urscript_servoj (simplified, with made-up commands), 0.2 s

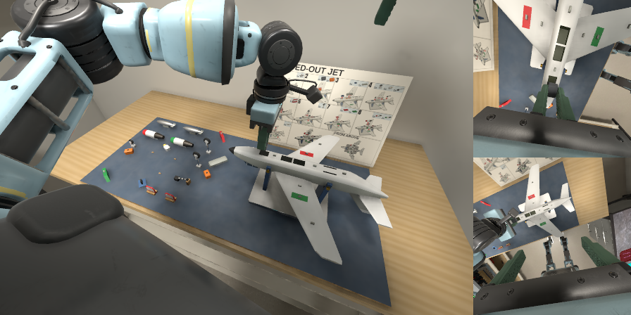R joints 157 9 -85 63 -59 115 -117, 475 -43 463, 0 0 -100, 0 -100 0, 110. L joints 139 31 -105 94 108 -85 -22, 524 144 191, -1 0 -100, -99 -13 1, 17. Torso joints 388. Base. Head 29 46. Camera 191 38 492, 61 33 -72, 48 -88 0
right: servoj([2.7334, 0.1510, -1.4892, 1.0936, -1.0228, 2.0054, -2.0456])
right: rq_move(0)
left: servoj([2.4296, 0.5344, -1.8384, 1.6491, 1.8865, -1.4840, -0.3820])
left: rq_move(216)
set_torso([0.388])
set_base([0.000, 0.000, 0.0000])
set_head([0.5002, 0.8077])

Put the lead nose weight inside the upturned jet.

left: servoj([2.4140, 0.5208, -1.8379, 1.6425, 1.8749, -1.4707, -0.3761])
left: rq_move(255)
set_base([0.000, 0.000, -0.0001])
set_head([0.4988, 0.8056])
